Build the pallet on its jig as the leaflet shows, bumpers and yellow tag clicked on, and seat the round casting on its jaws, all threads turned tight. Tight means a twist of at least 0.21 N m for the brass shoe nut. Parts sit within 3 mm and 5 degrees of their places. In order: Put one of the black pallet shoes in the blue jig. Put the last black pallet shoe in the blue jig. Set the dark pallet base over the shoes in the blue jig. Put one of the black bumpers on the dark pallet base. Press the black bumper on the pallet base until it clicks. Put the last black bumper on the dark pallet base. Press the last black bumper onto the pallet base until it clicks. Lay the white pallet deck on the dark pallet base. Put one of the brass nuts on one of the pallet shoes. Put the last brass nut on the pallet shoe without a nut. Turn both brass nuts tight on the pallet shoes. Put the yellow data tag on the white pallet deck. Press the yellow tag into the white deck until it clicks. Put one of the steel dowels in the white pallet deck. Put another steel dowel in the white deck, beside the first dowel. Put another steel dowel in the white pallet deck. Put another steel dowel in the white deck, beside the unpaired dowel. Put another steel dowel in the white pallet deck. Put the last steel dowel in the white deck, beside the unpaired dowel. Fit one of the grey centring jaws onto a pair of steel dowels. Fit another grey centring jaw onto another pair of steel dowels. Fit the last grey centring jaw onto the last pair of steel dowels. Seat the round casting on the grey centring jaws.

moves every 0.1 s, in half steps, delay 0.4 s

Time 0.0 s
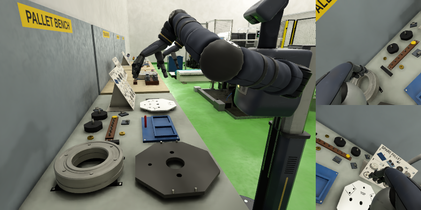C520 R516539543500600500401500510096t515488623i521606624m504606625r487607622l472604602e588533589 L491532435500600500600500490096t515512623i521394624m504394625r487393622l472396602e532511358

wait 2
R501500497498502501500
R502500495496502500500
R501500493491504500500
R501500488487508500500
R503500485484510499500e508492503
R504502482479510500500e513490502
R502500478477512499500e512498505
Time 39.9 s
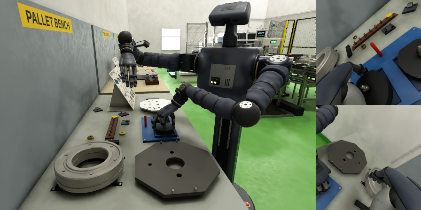C520 R468546468500600500520500402096t515488623i521606624m504606625r487607622l472604602e468526564 L507606470501600501599499511082t515500624i524404625m506403625r490457556l478458551e576563405

Lt500502500i500496500m500496500
Lt500502500m500496500
Lt500507499i500495500m500494500r500502504l500501504
Lt500505500i500498500m500498500r500501504l500501503
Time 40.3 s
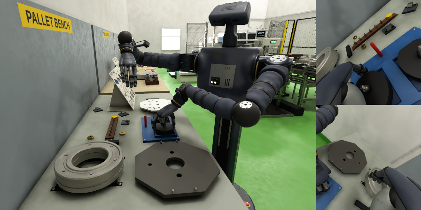C520 R468546468500600500520500402096t515488623i521606624m504606625r487607622l472604602e468526564 L506606470501600501599499511086t515503624i524403625m506402625r490457556l478458551e576563405

Lr500502507l501502506
Ll500501503
Lr500500504l500500503
Lt500499500r500500502l500500502
Lr500500502
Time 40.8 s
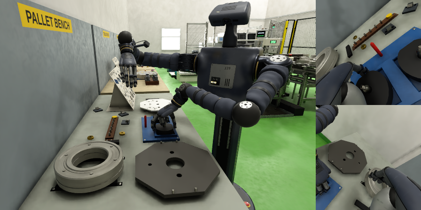C520 R468546468500600500520500402096t515488623i521606624m504606625r487607622l472604602e468526564 L507606470501600501599499511096t515509624i524397625m507396625r490459559l478459553e576563405

Lr500500502
Lr500500502l501500501
hold
Rr500499500
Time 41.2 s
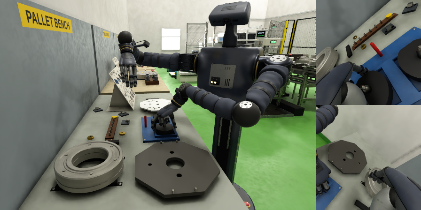C520 R468546468500600500520500402096t515488623i521606624m504606625r487607622l472604602e468526564 L507606470501600501599499511096t515509624i524397625m507397625r490459564l478460558e576563405

Ri501500500m501500500r500480501l501492504
Ri502500500m502500500r501448487l503463506
Rr502437457l507439486
Ri502500500r502457447l506445457
Rr502485460l505473453
Rr501498486
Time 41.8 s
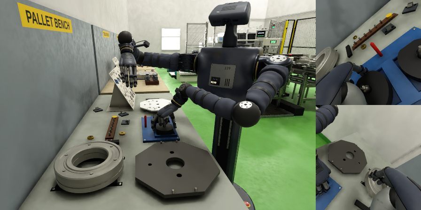C520 R468546468500600500520500402096t515488623i522606624m504606625r487595623l472600605e468526564 L507606470501600501599499511096t515508624i524397625m507397625r490460566l479461559e576563405

Rr500500498l500501491
R502500499t500504501i500493501m500496500r500500497l500500497 L500498500
R503506494499498498500t500512501i500485501m500488500 L500488500
R505516484498496496500t500511501i500486501m500488500 L502474499
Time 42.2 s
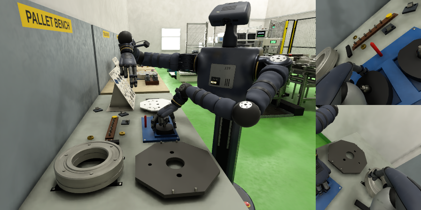C520 R468546468500600500520500402096t515488623i524605624m506606625r490540570l479538565e468526564 L507606470501600501599499511096t515508624i524397625m507397625r490460566l479461559e576563405

R511532469495490494500t500513500i500489500m500488500 L502454499
R516548453490484489500t500512500i500489500m500488500 L503436494t500494501i500503500m500504500
R519562442484478486500t500513500i500489500m500488500 L511430469504506503500t500486501i500511500m500512500
R522570434480474483500t500506500i500496500m500489500 L519436442505512506500t500487500i500511500m500512500
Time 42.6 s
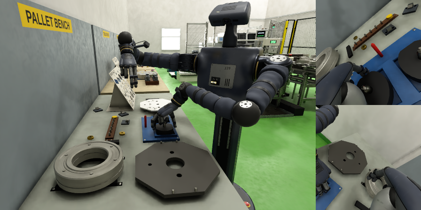C520 R468547467501600499521499402086t515495624i524594626m506599625r490540567l479539560e468527564 L507604470501600501599499511096t515508624i524397625m507397625r490460566l479461559e576562405

R524572429476468481500t500505500i500496500m500495500 L529454417507516510500t500490500i500510500m500512500
R525574428472466481500t500503500m501496500 L535472403509520513500t500491500i500511500m500512500e609492423
R525576428470466482500t500504500 L538486396510522515500t500494500i500511500m500511500e629498428
R524576429468466483500t500507499i500496499m500495499r500500499 L538492396509524518500i500509500m500505500e638500441
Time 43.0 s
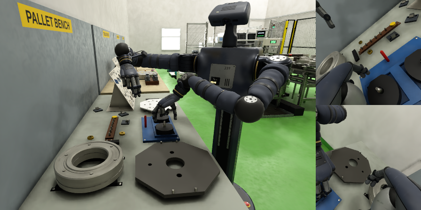C520 R472558456510599491534488407057t515510624i524581626m506584625r490540566l478539559e466529559 L508591466500600503600500508080t515499625i524405626m507405625r490460566l479461559e576557401

R523576432468470485500t500501500i500500499m500499500 L538498396509526518500t500497500m500504500
R524572433469474489500i500501500m500501500 L538500396510528519500t500497500
R520564440476478492500 L537502395509530522500t500501500m500501500
R517552450481486494500t500499500m500501500 L537502395508528523500t500495499i499503499m500503499r500500499
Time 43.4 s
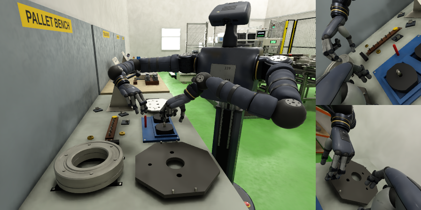C520 R479575439529593477553464423049t515514624i524579626m507579625r490540566l478539559e462537547 L516585445490599510599511492056t515489625i524418626m507419625r490460566l479461559e599555385

R514536466489492497500r500500501 L537504395508526523500t500498500i500500499m499500500r501500500
R509522482495496498500 L538506396506526524500t500494499i500502499m500503499r500500499
R503508492 L536506397504526525500t500501500i500498500m500499500r500501500
L537510399503526523500t500501500
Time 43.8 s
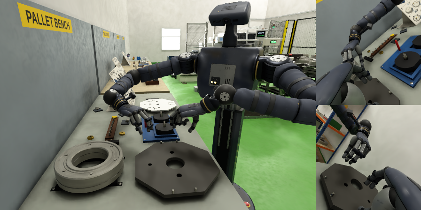C520 R484589425542584465562445443049t515515624i524579625m507579625r490540566l478539559e462552530 L524585422478595520592527473052t515488625i524421626m507421625r490460566l479461559e628554379

L536514400502522521500
L534518405503520519500
L530522419501516515500r500499500
L523526436499512512500
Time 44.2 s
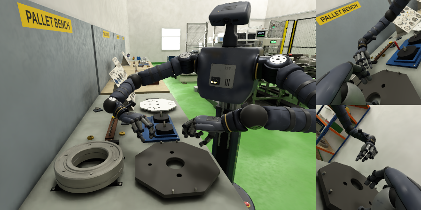C520 R486593421544582463562442447049t515515624i524579625m506579625r490540566l478539559e464557524 L532586399465589529579544458047t515484624i524422625m506423625r490460566l479461559e644558381

L514524459499508507500
L507520478500506504500
L503512492
hold
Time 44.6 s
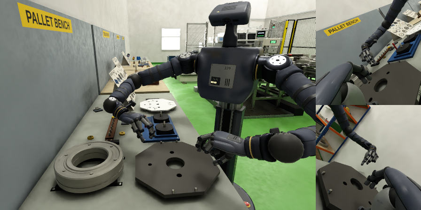C520 R486593421544582463562443447049t515515624i524579625m506579625r490540566l478539559e464557524 L539590379457583535566555450049t515485624i523421625m506422625r490460566l479460559e643565384

L500500500
hold
hold
R500506500 L500506500
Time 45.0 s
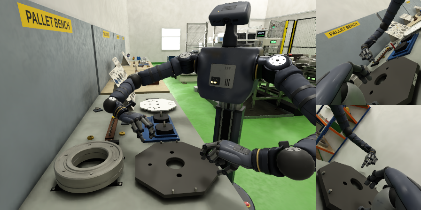C520 R486593421544582463562443447049t515515624i524579625m506579625r490540566l478539559e464557524 L540593375456582537563558447049t515485624i523421625m506422625r490460566l479460559e640567384

R500512500 L500512500
R500520500500498500500 L500520500
R500526500 L500526500e498504501
R500532500e509524495 L500532500
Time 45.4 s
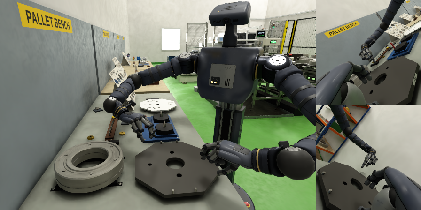C520 R486593421544582463562443447049t515515624i524579625m506579625r490540566l478539559e464557524 L540593375456582536563557447049t515485624i523421625m506422625r490460566l479460559e640567384

R500536500e513534495 L500534500502498499500
R500536500499500503500 L499536503
R502534499 L499534503
R503528496 L497528504
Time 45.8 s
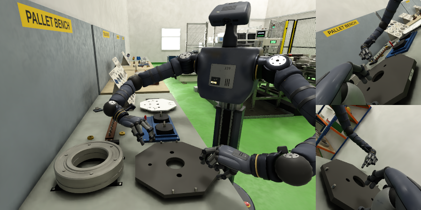C520 R485598421544582464563442448049t515515624i524579625m506579625r490540566l478539559e465559523 L540598375456582536563557447049t515485624i523421625m506422625r490460566l479460559e640568385

R508522494 L494522505
R511512490 L489514510
R512504489 L486506512
R513502491 L488500511
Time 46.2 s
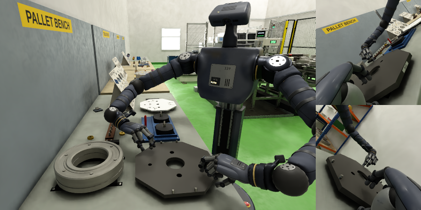C520 R486606421544582463563443448049t515515624i524579625m506579625r490540566l478539559e467565522 L540606375456582537563557448049t515485624i523421625m506422625r490460566l479460559e638571386

R510502493 L491500509
R504500495 L496500505
R504500498
L498502501
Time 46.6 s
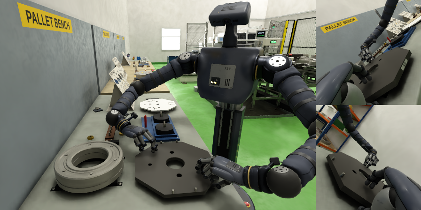C520 R488608419544582463564443448048t515515624i524579625m506579625r490540566l478539559e468567520 L538608377456582537563557448049t515485624i523421625m506422625r490460566l479460559e636573387

Lt500499500
Ri500496500m500496500 Li500504500m500504500
Ri500488500m500489500 Lt500500501i500511500m500511500
Rt501511499i499495499m500496499r500500499l500500499 Lt501489499i500504500m500504499r500500499
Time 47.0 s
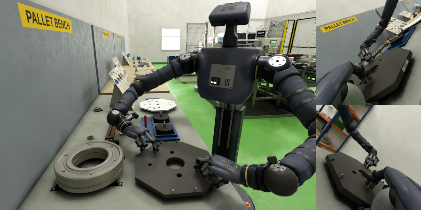C520 R489608418543582463564443448049t515515624i524579625m506579625r490540566l478539559e468567520 L537608378456582537564557448050t515486624i523421625m506422625r490460566l479460559e636573387

Rt502527495i499491498m499491497r500500497l501501498 Lt502473494i499509498m500508497r500500497l500500498
Rt504542487i498487496m499487494l501500497 Lt504458486i498513496m499512494
R503496496499500498500t504542484i498485496m499485494r500500497l501501497 Lt504457484i498516496m499514495r500500497l501500497
R505496497t504544482i498481495m500482494r500500497 L496494505t504457482i499518495m499518494r500500497
Ri499481494r500500497l500500498 Li499518495m500516496l501499498
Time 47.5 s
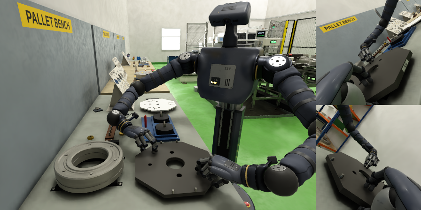C520 R489608418543582463564443448039t515517624i523571625m506572625r490540566l478539559e468567520 L537608378456582537564557448041t515484624i523428625m506429624r490460565l479460559e636573387

Rt504544481m500486496r500500497l500500498 Lt505456482m500514496r500500497l500500498
Rt504543482i499484495m499488497r500500497l500500498 L495496507496502497500t504457482i498515496m500512497l500500498
Rt503540484i498487496m499490498l500501498 Lt504459484i499513496m499511497r500499497l500500498
Rt503536487i499489497m499492499r500501497l500501498 Lt503462486i499510497m500509498r500499497l500499498
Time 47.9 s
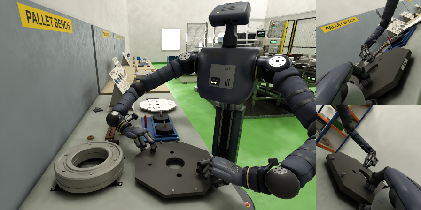C520 R488609418545581463562442448030t516522624i522567624m506566622r490540562l479540556e469568520 L537609377455581537563558449031t515479624i523433624m506433622r490460562l479460556e636573387

Rt502533489i499491498m500494499l500501498 Lt503465488i499509497m500507499l500499498
R508496494t502530491i499493499m500495500 L492496506t502469490i499506498m500505499r500499498l500499498
R508490494t502528491i499494498m500496500r499501499l500501499 L493488508t502471491m500504500
R509480495t502527492m500497500 L493480508t501472492i500505499m500503500r499499499l500499499
R509464495t501526493i500496499m500498501r500502499 L492464506i500504499r499498499
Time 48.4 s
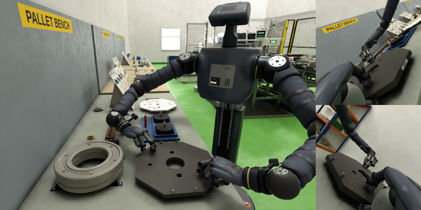C520 R488609418545581462562441448029t515521624i523566624m506566622r490540558l478541552e469568520 L538609377455581538563559449030t516479624i523434624m506434622r490459558l479459553e636573387

R508450498m500500501 L495448507
R509436500t501528492m500499501e485466506 L495434512t501471491e510470485
R507426505e483460511 L494426514t501469490i500505499e511466483
R507420517t502530491i500496499e483458523 L493420526t502467490i499506499m500504500
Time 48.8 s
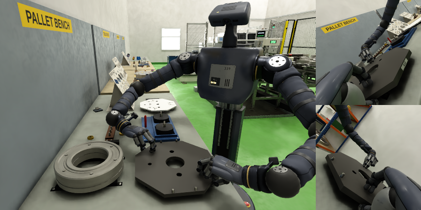C520 R488607418545581463562442448030t516520624i523565624m506565622r490541557l478542551e468567521 L537607377456581538563558449031t516480624i523435624m506435622r490458556l478458551e637573387

R505422531t502531490m500498500 L491422543t502464487i499507498m500505499
R504436554t502532490i499495498 L491438565t502465488
R502460573i499495499 L490460584
R501478583t502532490m500497501 L488478594t502466489m500505500
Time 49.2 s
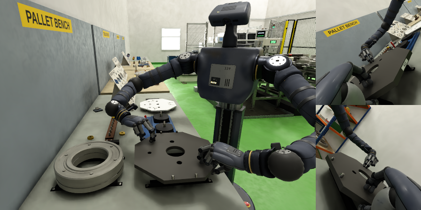C520 R488594419545581463562442448030t515520624i523565624m506565622r490543556l478542551e466562523 L537594378456582537563558449031t516480624i523435624m506434622r490457556l478458551e639568385

R498488587t502533490i500494499 L489488599
R501494588 L489492600e509496500
R502494589 L489492600e501494497
R502492589t501532490i499495498m500499500 L489492600e494496497
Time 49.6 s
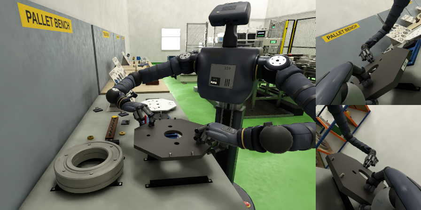C520 R487584433544581462562442448030t516520624i523565624m506565622r490543556l478542551e464556535 L536584392456581537563558448031t515480624i523435624m506434622r490457556l478458551e644565384

R502492589t501530491i499496499m500499501 L489492600t502467489i500505499m500503500
R501494588 L489492599
R501494588 L489494599t502468490
R501494588 L489494600
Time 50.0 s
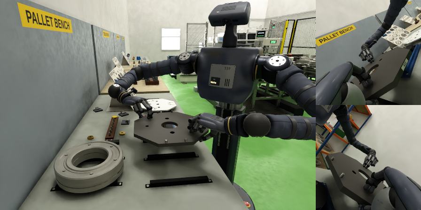C520 R485584453545581462562441448030t516520624i523565624m506565622r490543556l478542551e466550554 L534584412456582537563558448031t515480624i523435623m506435622r490457556l478458551e647566385

R503494582 L491492595
R504494563 L493492573m500502501e464482487
R506494542i500497499m500500501 L494492553e469484489
R506494529e515488519 L494492539e477492491
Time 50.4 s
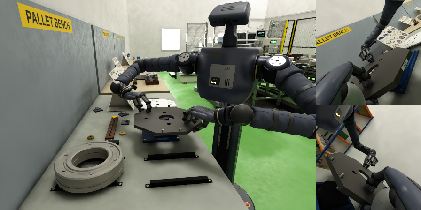C520 R483584473544581462562442448030t516519624i523565624m506565622r490543556l478542551e471539569 L532584432456582537563558449031t515480624i523435624m506435622r490457556l478458551e644567385

R508494528e516496521 L495492539e472494494
R507494530t502530491i500495499m500496499e518496522 L494494539t501469490i500504499e469496496
R505496545e523488526 L492496554
R503496562e529488534 L491496573
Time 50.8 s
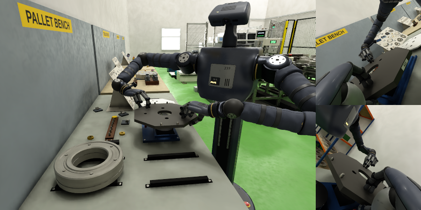C520 R482584486544581462562442448030t515519624i523565624m506565622r490543556l478542551e476529577 L531584445456582537563558449031t516480624i523435624m506435622r490457556l478458551e639565383

R501500567t502532491i499495499m499496499 L491500577
R503508557 L492506567
R504518538 L494514548
R505520518 L495518530
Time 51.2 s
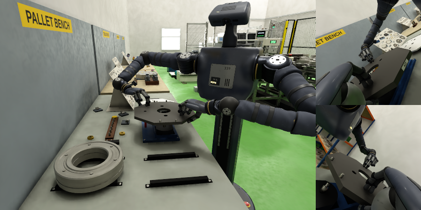C520 R481584495544581463562442448030t516519624i523564623m506564622r490543556l478542551e480528582 L530584455456582537563558448031t516480624i523435624m506435622r490457556l478458551e635566383

R507516505 L497516515
R508508498 L497508508
R509502495
L498496505
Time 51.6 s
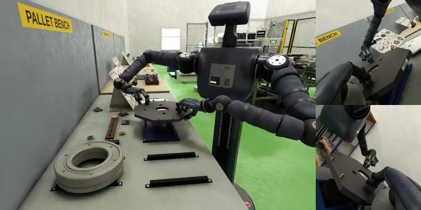C520 R480588507545581462562442448030t515519624i522564623m506564622r490543556l478542551e485525587 L528587466456582537563558448031t516480624i523435624m506435622r490457556l478458551e628574388

hold
R506494495 Lm500501501
hold
R508494494
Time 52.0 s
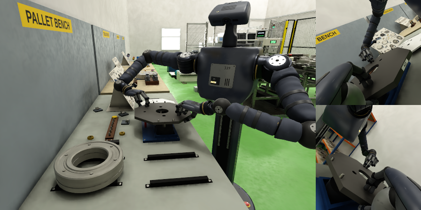C520 R480590508545581463562442448030t515519624i522564623m506564622r490543556l478542551e484526586 L528590467456582537563558448031t516480624i523435624m506435622r490457556l478458551e628576389

L500494504
R510496493 L500496504499500498500
R509500491 L500500504
R510500493502498504500 L500500504
R508498494
L498496505
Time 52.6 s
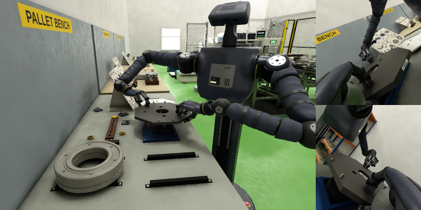C520 R480590508545581463563442448030t515519624i522564624m506564622r490543556l478542551e484526586 L529590467456582537563558448031t516480624i523435624m506435622r490457556l478458551e628576389

hold
hold
R508496494
R508496494501500502500
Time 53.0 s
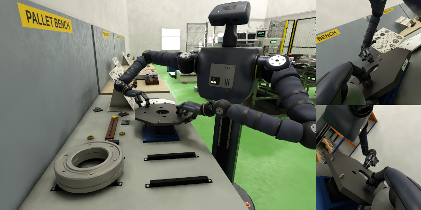C520 R480591508544582463563442448030t515519624i522564624m506564622r490543556l478542551e484526586 L529591467455581537563558449031t516480624i523435624m506435622r490457556l478458551e629576389

R509496495 L497494504
R509500495 L497498504
R509504495501500502500 L497502504
R508508494 L497506504
R508510494 L497508504
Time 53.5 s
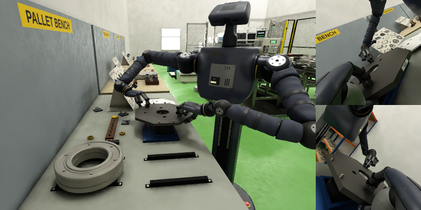C520 R480591508545582463563442448030t515519624i522564623m506564622r490543556l478542551e484526586 L529592467455581537563558449031t516480624i523435624m506435622r490457556l478458551e629577389

R506510495 L498510505t501468490m500500502
R506510495 L498510505
R509510495 L497510504
R509510495 L497510504
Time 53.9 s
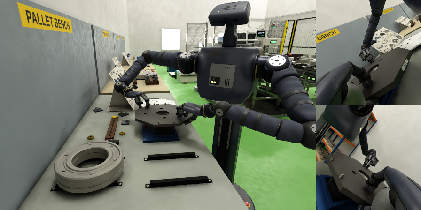C520 R480593508545581463562442448030t515519624i522564623m506564622r490543556l478542551e483526585 L529593467455581537563558449031t515480624i523435624m506435622r490457556l478458551e629577389

R506510495e499510503 L498510505
R505510493 L498510505
R506510495t501532491i500494499m500497500 L497510504
R508510494 L497508504
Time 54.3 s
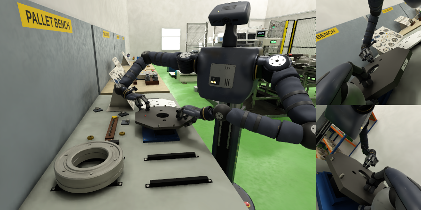C520 R480597508545581463562442448030t515519624i522564624m506564622r490543556l478542551e482527584 L529597467455581537563558449031t515480624i523435624m506434622r490457556l478458551e630578390

R508508494 L497506504t501469490i500503500
R506506495 L496504505
Rt501530491i500496498m500498500
R508498494t501529492
